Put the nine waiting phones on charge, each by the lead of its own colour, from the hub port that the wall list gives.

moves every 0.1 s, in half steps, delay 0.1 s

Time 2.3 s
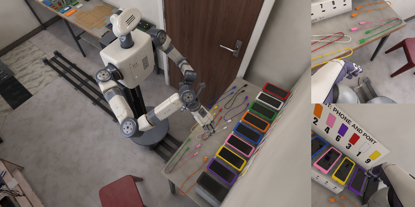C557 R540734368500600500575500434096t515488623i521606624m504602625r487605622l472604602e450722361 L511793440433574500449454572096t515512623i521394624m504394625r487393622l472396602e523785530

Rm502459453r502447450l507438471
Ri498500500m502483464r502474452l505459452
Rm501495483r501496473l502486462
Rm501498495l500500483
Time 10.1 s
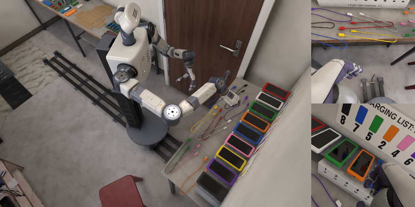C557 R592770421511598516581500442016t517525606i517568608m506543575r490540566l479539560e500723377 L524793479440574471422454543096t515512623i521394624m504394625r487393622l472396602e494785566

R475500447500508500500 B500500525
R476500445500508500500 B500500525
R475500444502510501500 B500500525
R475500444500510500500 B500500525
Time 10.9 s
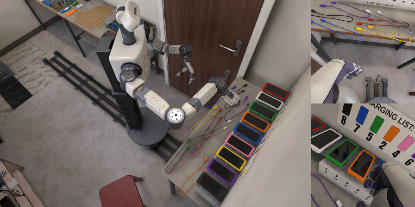C557 R593770421511598517582501442016t517525606i517568608m506543575r490540566l479539560e504723372 L524792493445574462417454530096t515512623i521394624m504394625r487393622l472396602e482785575

R474500441500510500500 B500500526
R474500441500510500500 B500500527
R474500441500510500500 B500500527
R474500441500510500500 B500500527
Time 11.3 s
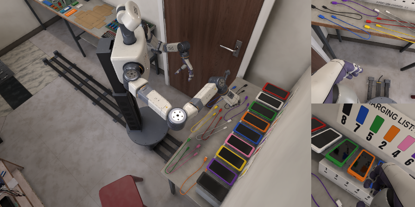C557 R593770421511598516582501442016t517525606i517568608m506543575r490540566l479539560e506722370 L523792500448574458415454524096t515512623i521394624m504394625r487393622l472396602e475785578

R474500441500510500500 B500500526
R474500441500512500500 B500500526
R474500441500512500500 B500500527
R474500441500510500500e464490470 B500500526
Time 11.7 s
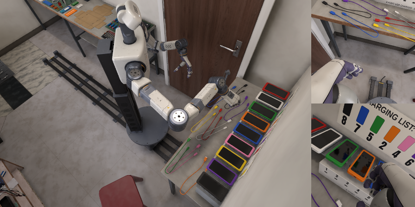C557 R593770422511598516582501442016t517525606i517568608m506543575r490540566l479539560e508722369 L522792508452574454413454516096t515512623i521394624m504394625r487393622l472396602e466785582

R474500441499510502500e462490469 B500500527
R474500441500510500500e461488468 B500500526
R473502443500510500500 B500500526
R474500441500510500500 B500500526
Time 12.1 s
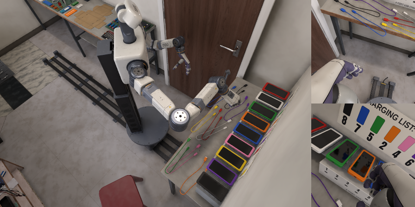C557 R593770422511598516582501443016t517525606i517568608m506543575r490540566l479539560e509720368 L520793514455574450412454510096t515512623i521394624m504394625r487393622l472396602e460785584

R475500444500510500500 B500500526
R476500442500512500500 B500500526
R475500444500512500500 B500500526
R475500444499510502500 B500500526
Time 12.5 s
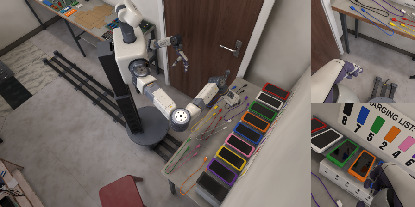C557 R593770422511598516582500442016t517525606i517568608m506543575r490540566l479539560e510718367 L517792522460574447411454503096t515512623i521394624m504394625r487393622l472396602e451785586

R475500444499510502500 B500500526
R476500445500510500500 B500500525
R476500445500510500500 B500500525
R476500445500510500500 B500500524
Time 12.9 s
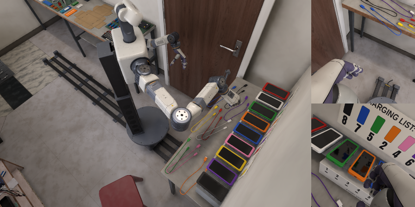C557 R593770422511598516582501443016t517525606i517568608m506543575r490540566l479539560e510717367 L515793528464574444411454496096t515512623i521394624m504394625r487393622l472396602e444785588

R475500447500510500500 B500500524
R475500447500508500500 B500500524
R477500448500508500500 B500500524
R477500448500510500500 B500500524
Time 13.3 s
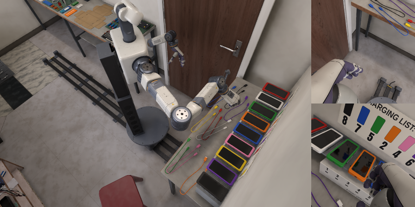C557 R593770422511598516582501443016t517525606i517568608m506543575r490540566l479539560e510715367 L512793533467574442412454491096t515512623i521394624m504394625r487393622l472396602e438785588

R478500450500510500500 B500500523
R478500450500510500500 B500500523
R478500450500508500500 B500500522
R478500450500508500500 B500500522
